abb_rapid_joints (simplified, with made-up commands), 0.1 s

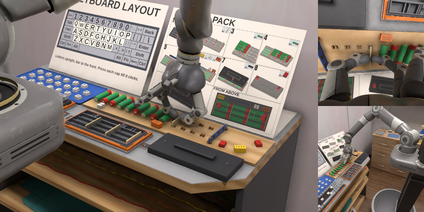R joints 29 63 37 89 -54 48 -78, 659 2 25, 0 13 -99, 2 99 13, 4, tips 0 -15 157, 30 121 160, 0 12 160, -30 125 157. Torso joints 829. Base. Camera -289 -550 589, 76 49 -43, 55 -83 2
MoveAbsJ [29.1,63.5,37.3,89.5,-53.5,48.4,-78.1], v10, fine, tool0;
g_MoveTo 4.1;
Set_thumb [0.0,-14.9,157.5];
Set_index [30.3,121.4,160.0];
Set_middle [0.0,12.5,159.9];
Set_ring [-30.3,125.0,156.5];
Set_torso [828.8];
Set_base [0.0,0.0,0.0];

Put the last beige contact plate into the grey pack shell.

g_MoveTo 0.0;
Set_thumb [0.0,-10.4,157.5];
Set_index [30.3,124.4,157.0];
Set_middle [0.0,8.0,159.9];
Set_ring [-30.3,125.9,156.5];
Set_base [0.2,0.0,0.0];
